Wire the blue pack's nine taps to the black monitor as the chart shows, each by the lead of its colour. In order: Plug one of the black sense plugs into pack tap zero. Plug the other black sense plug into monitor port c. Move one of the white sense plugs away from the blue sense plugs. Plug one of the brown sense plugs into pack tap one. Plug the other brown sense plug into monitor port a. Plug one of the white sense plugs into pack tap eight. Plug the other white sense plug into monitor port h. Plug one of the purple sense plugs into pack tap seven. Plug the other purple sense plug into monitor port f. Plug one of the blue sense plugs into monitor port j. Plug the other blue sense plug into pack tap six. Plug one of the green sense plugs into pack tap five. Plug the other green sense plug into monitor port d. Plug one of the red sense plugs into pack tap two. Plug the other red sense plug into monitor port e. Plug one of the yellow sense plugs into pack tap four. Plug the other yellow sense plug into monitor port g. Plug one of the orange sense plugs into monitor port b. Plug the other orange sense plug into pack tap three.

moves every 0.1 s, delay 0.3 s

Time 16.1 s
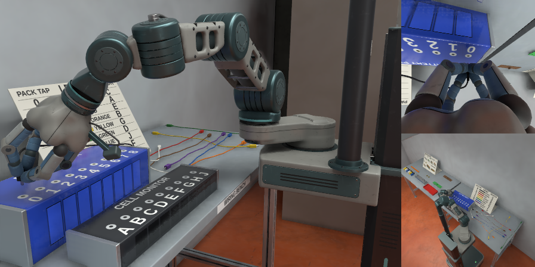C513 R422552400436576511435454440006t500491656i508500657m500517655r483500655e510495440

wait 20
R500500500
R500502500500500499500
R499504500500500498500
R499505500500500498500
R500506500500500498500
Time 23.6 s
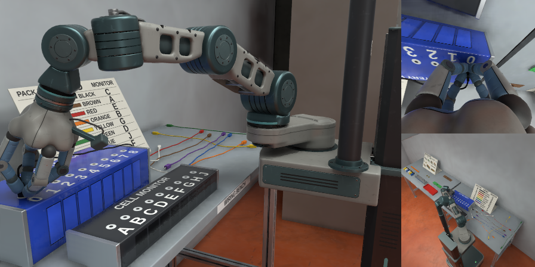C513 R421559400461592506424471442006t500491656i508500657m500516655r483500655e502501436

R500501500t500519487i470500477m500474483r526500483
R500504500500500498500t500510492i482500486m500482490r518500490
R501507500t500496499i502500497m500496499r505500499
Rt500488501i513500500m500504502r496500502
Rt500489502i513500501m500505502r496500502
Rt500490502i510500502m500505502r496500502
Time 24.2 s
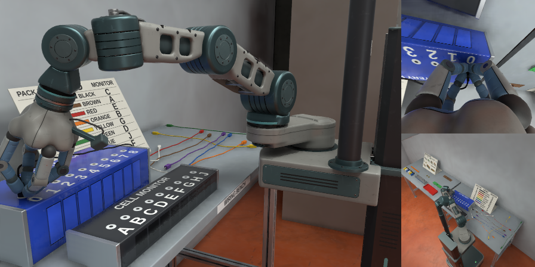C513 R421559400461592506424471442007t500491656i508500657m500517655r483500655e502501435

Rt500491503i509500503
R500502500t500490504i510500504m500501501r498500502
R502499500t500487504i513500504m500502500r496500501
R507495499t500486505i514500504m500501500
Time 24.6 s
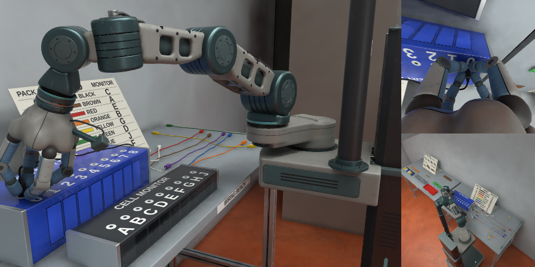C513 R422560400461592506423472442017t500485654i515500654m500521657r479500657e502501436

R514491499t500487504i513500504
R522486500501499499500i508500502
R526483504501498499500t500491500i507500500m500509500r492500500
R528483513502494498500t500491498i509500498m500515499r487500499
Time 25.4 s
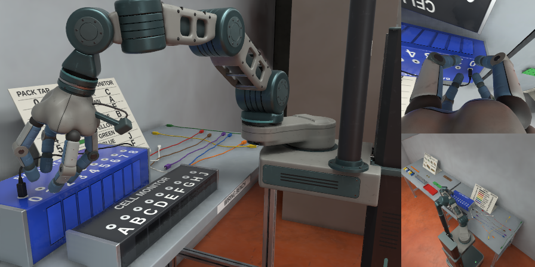C513 R433552402463593506426474438046t500464659i533500659m500530658r469500658e507491443

R527498550503478495500
R528499551501477495500
R529500551499477496500
R528500551498478497500
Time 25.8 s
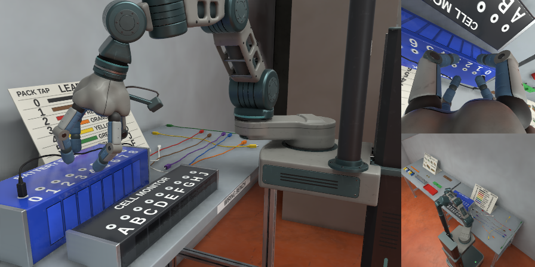C513 R445549419467594503442483420058t500461658i538500657m500538658r462500657e513478468

R528500551498478497500
R528500550497478498500
R528501549496478499500
R528503549495478499500
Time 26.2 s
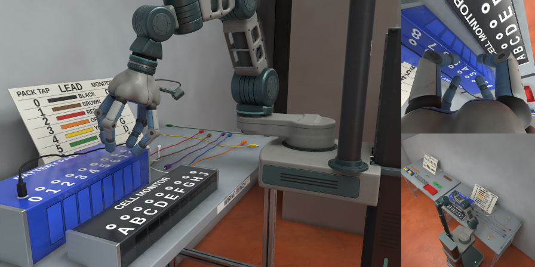C513 R457549441471595493471484406058t500461658i538500657m500538658r462500657e523469496

R526507546495478500500
R522511539495481500500
R518513531496484500500
R511515522497489500500
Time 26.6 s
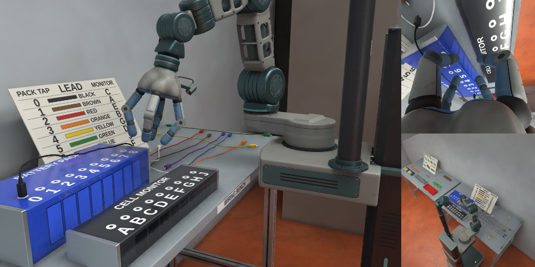C513 R469550461475595480502479402058t500461658i538500657m500538658r462500657e536463519

R506515514498494500500
R504512507499497500500
R502507503
hold
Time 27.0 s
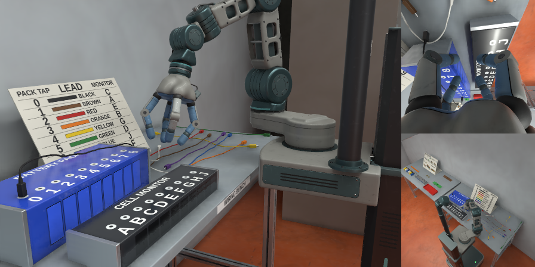C513 R477555474480593469525474407058t500461658i538500657m500538658r462500657e544462530

hold
R499497502
R497492505
R493487511501499499500
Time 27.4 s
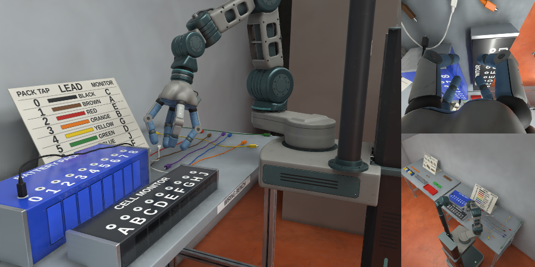C513 R478558476481593467528473408058t500461658i538500657m500538658r462500657e544463530

R488484518502497498500
R482485527503496497500
R478488535503496497500
R475497539503496496500
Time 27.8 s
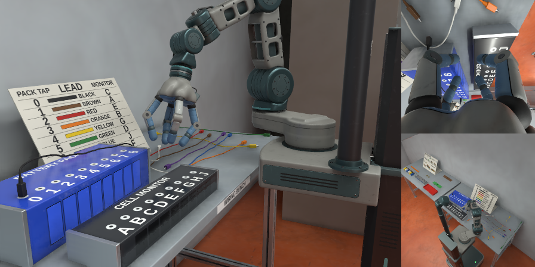C513 R477555479481593468528474408058t500461658i538500657m500538658r462500657e544462531

R474507539504495495500
R476519534503494495500
R480528527502494495500
R485532517501496494500
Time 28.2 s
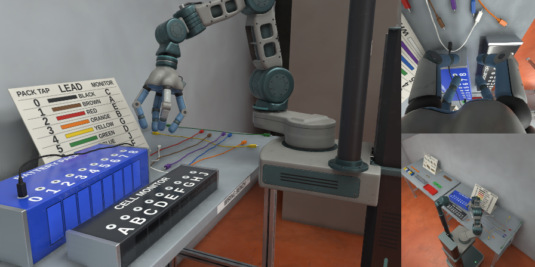C513 R469551493488595471532476408058t500461658i538500657m500538658r462500657e539464533

R489533507501496495500
R494528500501497497500
R497521496500498498500
R498513496
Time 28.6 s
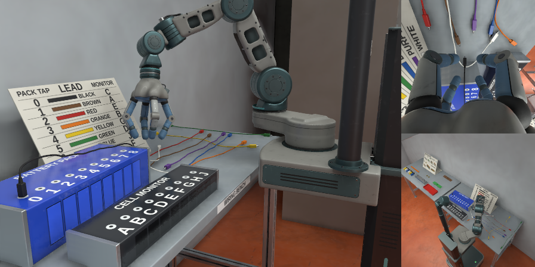C513 R460561505498596473538476411058t500461658i538500657m500538658r462500657e524469534

R499508497
hold
hold
R500500500
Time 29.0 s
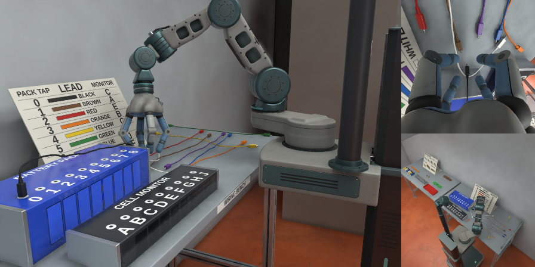C513 R458571504504596473540474412058t500461658i538500657m500538658r462500657e516473533

hold
Rt500507500i494500500m500494500r505500500
R499501499500499500500t500513500i488500500m500487500r511500500
R499503499500498500500i488500500r511500500
R499503498500498500500t500506500i495500500m500494500r506500500
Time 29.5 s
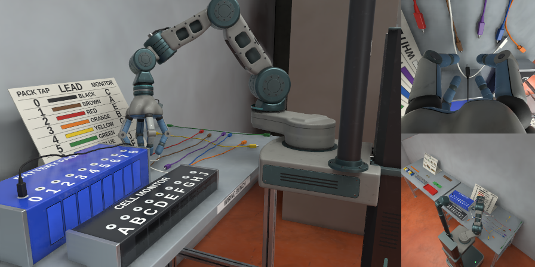C513 R458572503503596473540474412058t500461658i538500657m500538658r462500657e516473533

R499503498500498500500t500503500i496500500m500496500r505500500
R499503499499498500500t500503499i496500499m500496499r503500499
R499503499499498500500t500506498i491500497m500491497r507500498
R499503499500498501500t500501500i499500500m500499500r502500500e499506502
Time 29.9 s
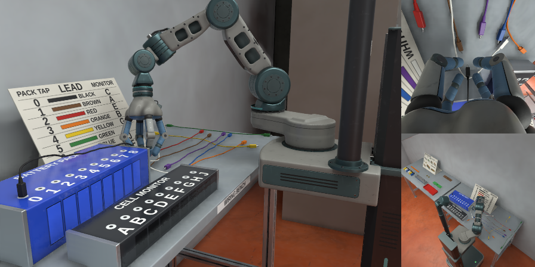C513 R458573503504596473542474413034t500474658i527500658m500527658r472500657e515474533

R499503498500498501500e499505501
R500504499499498500500t500497501
R499504498499498500500
R499504496
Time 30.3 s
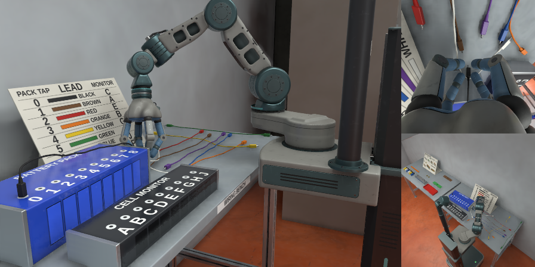C513 R457574502504596473545474414024t500478657i522500656m500521656r476500656e514475533

R499503494500499500500m500501500
R499503494
R499503494
R499503494
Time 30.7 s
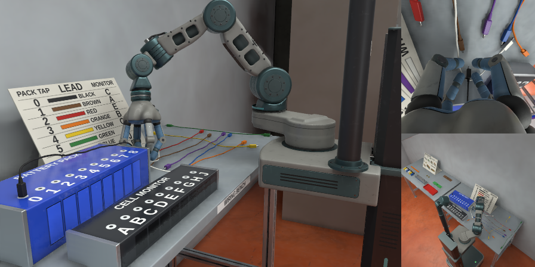C513 R457576501505596472547473416030t500475658i525500657m500524658r475500657e513476533

R499503494t500505500i495500500m500495500r504500500
R499502495
R499502497t500506500m500495500r504500500
Rt500506500i495500500m500495500r504500500
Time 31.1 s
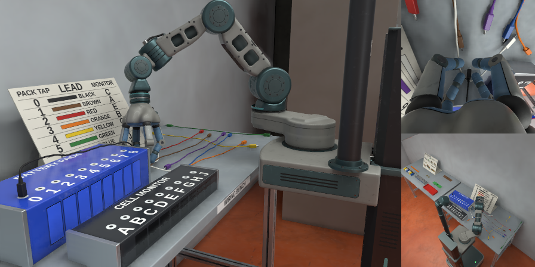C513 R457577499505596472547473416031t500475658i525500657m500525658r475500657e511477531

Rt500506500i495500500m500495500r504500500
Rt500506500i495500500m500495500r504500500
Rt500506500i495500500m500495500r504500500
Rt500506500i495500500m500495500r504500500
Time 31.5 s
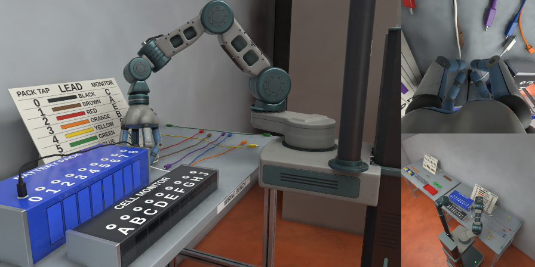C513 R456578497505596472547473416019t500481658i520500657m500520658r480500657e511478530

Rt500506500i495500500m500495500r504500500
Rt500506500i495500500m500495500r504500500
Rt500507499i494500500m500494500r505500500
Rt500508499i493500499m500494500r505500500
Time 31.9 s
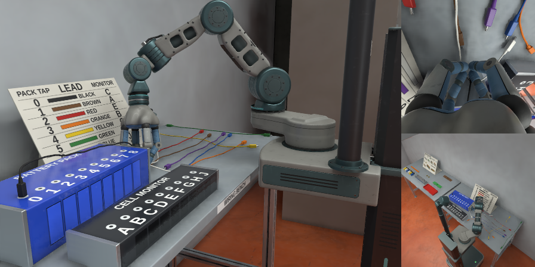C513 R456578497505596472547473416006t500489658i514500658m500514658r484500657e511478530

Ri492500498m500493499r506500499
Ri490500498m500492499r507500499
Rm500491498r508500498
R501499501i489500497r509500498
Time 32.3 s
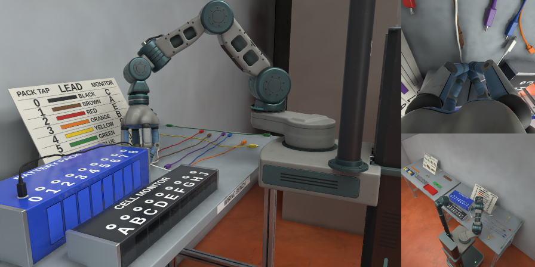C513 R456578497505596472547473416000t500492660i513500660m500510659r486500659e511478530

Rr510500498
R500497500r511500498
R499495500t500510495i486500494m500488494r511500495
R499491500t500517490i475500486m500477487r521500487
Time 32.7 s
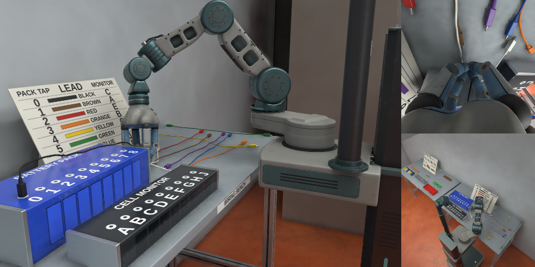C513 R456578497505596472547473416000t500492661i512500662m500509661r487500660e511477530

R500487501t500525485i464500476m500466477r533500477
R500484501t500530479i457500467m500459468r540500469
R499485500t500529480r539500470
R499490500
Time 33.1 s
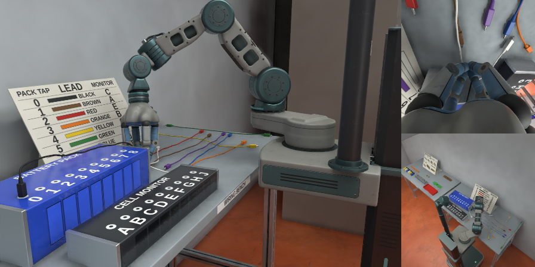C513 R456576497505596472547473416000t500492661i511500662m500509661r488500661e512477530

hold
R500500500
Rt500501497i495500496m500498497r505500497
hold
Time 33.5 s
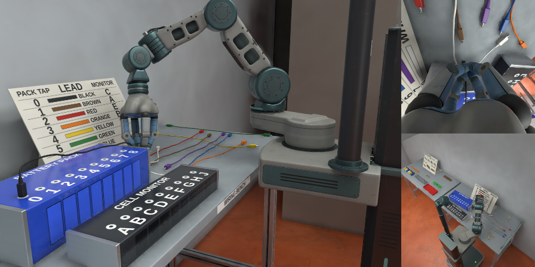C513 R456570498505596472547473416000t500493660i510500661m500508660r489500660e513475531

hold
Rt500510495i484500491m500486492r516500492
Rt500521487i467500478m500470479r533500479
Rt500522487i466500477m500468478r534500477
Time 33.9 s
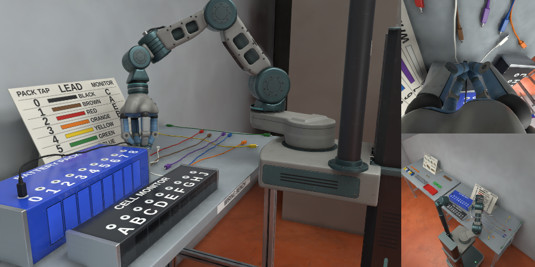C513 R456570498505596472547473416000t500491659i512500661m500510660r488500660e513475531

Rt500518489i470500481m500473482r529500481
Rt500515491i474500484m500477485r525500484
R501501502t500497497i493500492m500496493r507500492
R502502505t500478500i516500498m500524501r480500500
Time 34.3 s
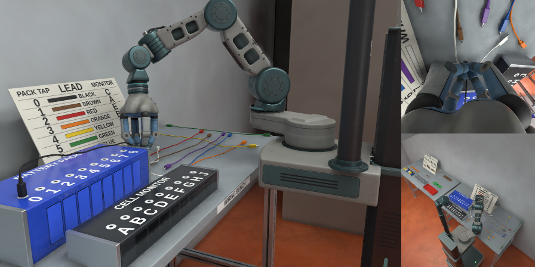C513 R456570498505596472547473416000t500492658i511500660m500508659r489500660e513475531

R502503508t500472500i523500499m500528499r477500499
R502503509t500478501i520500499m500524500r479500499
R503503510t500486500i518500500m500516499r484500499
R503503509
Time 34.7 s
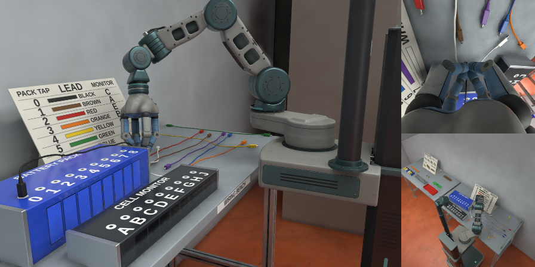C513 R456570499505596472547473416004t500488657i513500658m500511657r487500658e514475531

R502502506
R501502503
R500501502
R500500501
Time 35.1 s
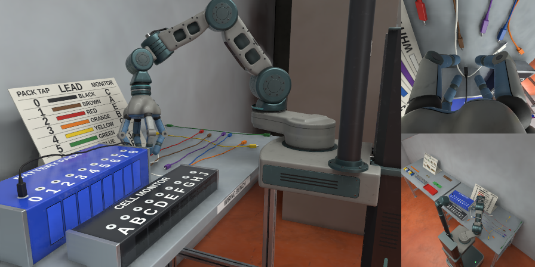C513 R457572503505596472547473416055t500463658i536500658m500537657r464500657e515475533

hold
hold
R500502499498501502500t500512500i489500500m500490500r511500500
R500504497495502503500t500513500i487500500m500488500r512500500
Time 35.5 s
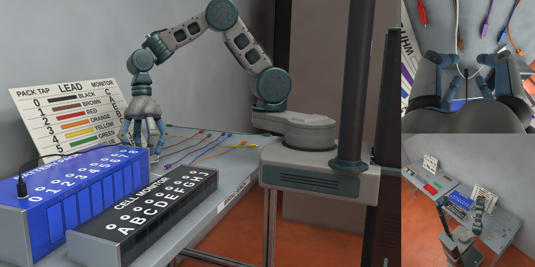C513 R457572503505596472547473416058t500462658i538500658m500539657r462500658e515475534

R500505497493502504500m500488500r512500500
R499505497493502504500m500495500r506500500
R499505497493502504500t500502499i497500499m500498499r502500499
R499504497493502504500t500501500i499500500m500498500r501500500
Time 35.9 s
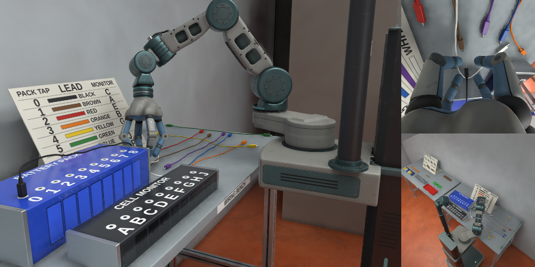C513 R457573503502595468547471416039t500472658i529500658m500530657r470500658e515475535

R500505497493502504500
R500505497493502504500
R499505497494502504500
R499504497494502504500
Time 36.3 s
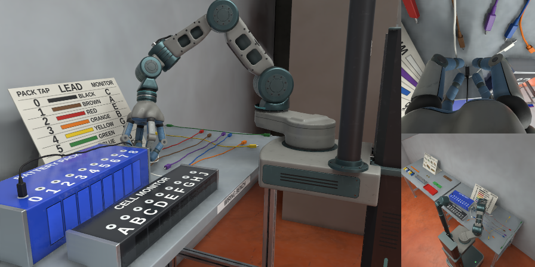C513 R457575501495591459546465418032t500475657i525500657m500526657r474500657e516476538

R499504495
R498503493
R497503492
R498503493
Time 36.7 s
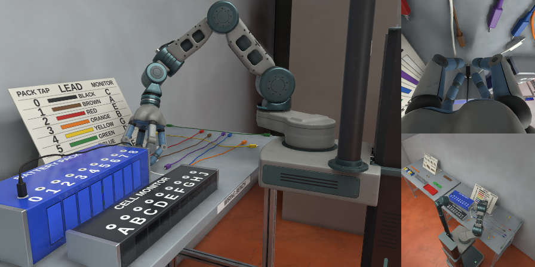C513 R456577499489587451546461420031t500475658i525500658m500525657r475500658e517477540

R499503495
R499503496
hold
hold
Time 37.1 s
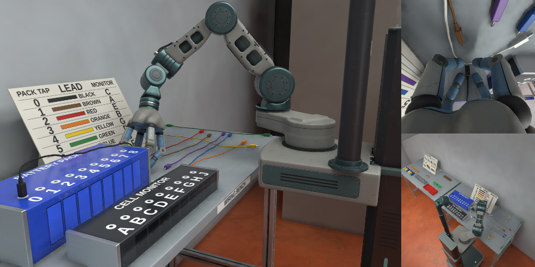C513 R455578496489586451546461420031t500475658i525500658m500525657r475500658e515478539

R500500500
hold
hold
hold
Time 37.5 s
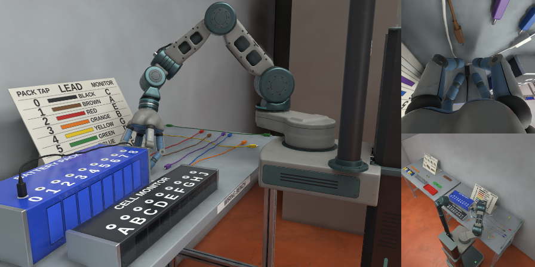C513 R455579495489586451546461420031t500475658i525500658m500525657r475500658e514478538

hold
hold
R499501499t500506500i494500500m500495500r505500500
R498501499
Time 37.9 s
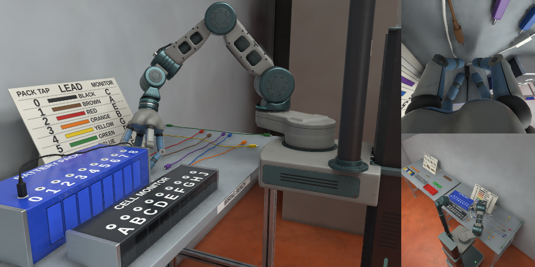C513 R455579495489586451546461420031t500475658i525500658m500525657r475500658e514478538

Rt500506500m500495500r505500500
Rt500506500i494500500m500495500r505500500
Rt500506500i494500500m500495500r505500500
Rt500506500i494500500m500500499r500500499
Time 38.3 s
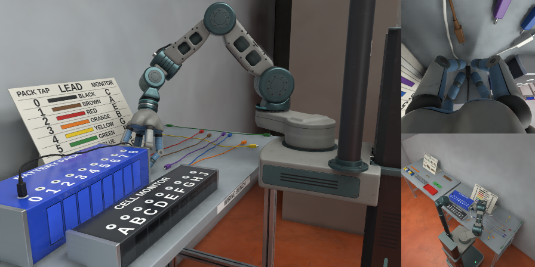C513 R454579495489586451546461420022t500480658i521500658m500521657r478500658e514478538

Rt500506499i494500499m500501499r500500499
Rt500501499i494500499
Ri494500500
hold
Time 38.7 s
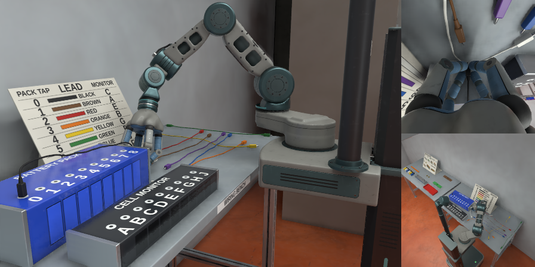C513 R454579495489586451546461420015t500486658i515500658m500520658r480500658e514478538

Ri494500500
Rt500504498i493500496m500494497r507500497
Rt500512493i481500487m500481490r519500490
Rt500520488i471500478m500470482r530500482
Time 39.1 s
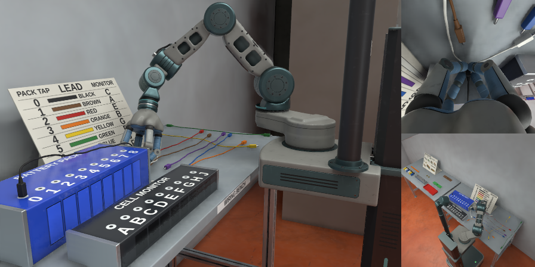C513 R454579495489586451546461420015t500487657i511500658m500521657r479500658e514478538

R500498501t500520487i469500476m500469480r531500479
R500495501r530500480
R500490501m500471481
R500486502i471500477
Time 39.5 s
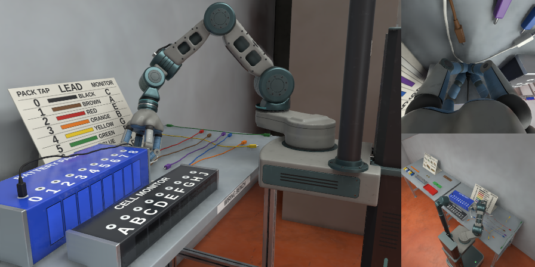C513 R454579495489586451546461420008t500490655i507500656m500518656r483500656e514478538

R501485502
R500485502499500500500
R500491501
R500496501
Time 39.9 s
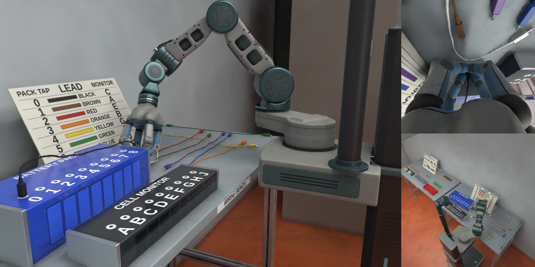C513 R454575496489586451546461420008t500490655i507500656m500517656r483500656e516477538

hold
R500500500
R500500499
R499495497
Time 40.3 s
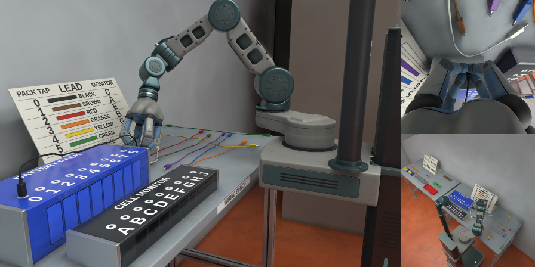C513 R455571496489586450546460421008t500490655i507500656m500517656r483500656e518475539

R499488495
R499478490501501501500
R499469485501503501500
R502463478501507500500
R504461474501511500500
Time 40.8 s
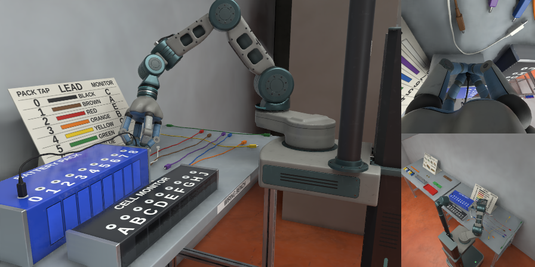C513 R454569495489586450546460421008t500490655i507500656m500517656r483500656e518474538

R508465466500515500500
R512472461500519499500
R513477456500520499500
R512479453500519500500
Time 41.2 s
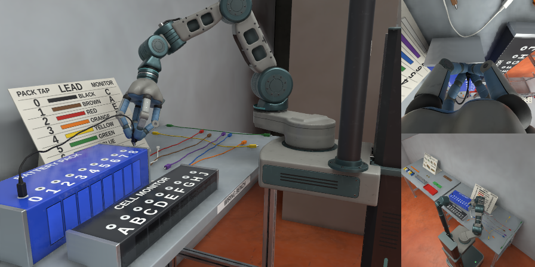C513 R455554487483587453538462416008t500490655i507500656m500517656r483500656e527468534

R511480451499517500500
R510481451498516500500
R510482451498516501500
R510482450499516501500
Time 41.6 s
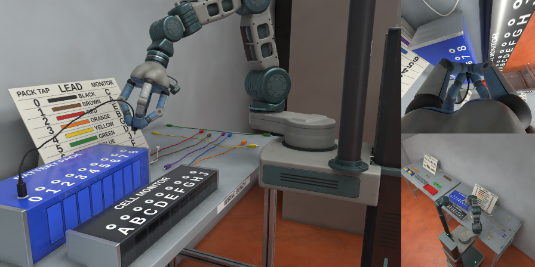C513 R459544469472587459513461409008t500490655i507500656m500517656r483500656e537463527

R511482449498516501500
R499501502500499500500
hold
hold
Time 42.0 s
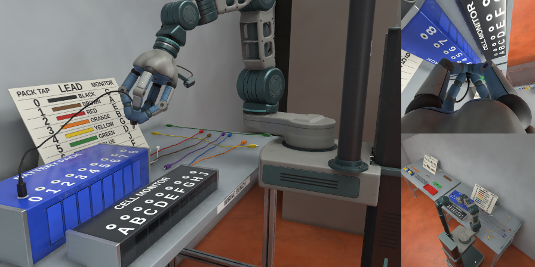C513 R463536448462586465491459409008t500490655i507500656m500517656r483500656e538462520

R501500500
hold
hold
R501498497500502500500
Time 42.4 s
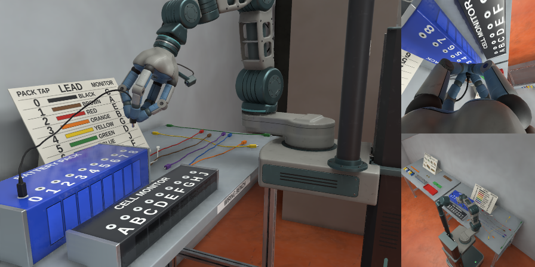C513 R463536449462585464491458409008t500490655i507500656m500517656r483500656e538462520

R503496487500505501500
R506491472499510501500
R509486459498514501500
R511485450498517502500
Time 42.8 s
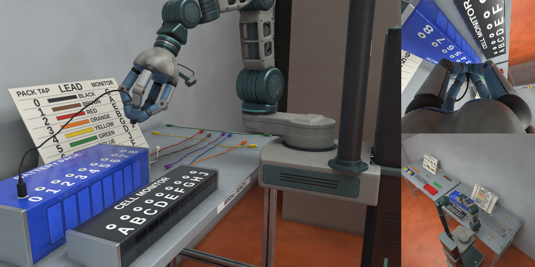C513 R463536448462586465490459409008t500490655i507500656m500517656r483500656e538462520

R512489450498518502500
R511499455499521502500
R510511460500523503500
R508527469501524503500
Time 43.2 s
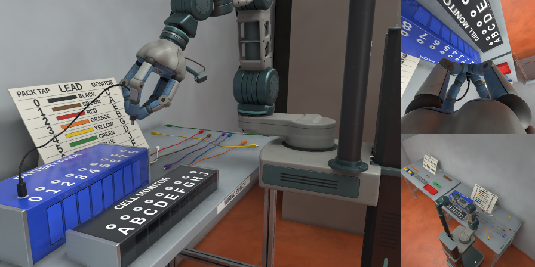C513 R466531432455584471475456414008t500490655i507500656m500517656r483500656e535463509

R505540479502524503500
R502547489503522503500
R501548495504519502500
R500543499503514502500
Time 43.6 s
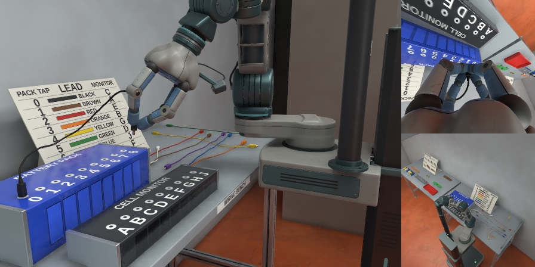C513 R470535416446583487450455426008t500490655i507500656m500517656r483500656e532466486

R500536500502510501500
R500528501502507501500
R500521500
R501514499500501500500
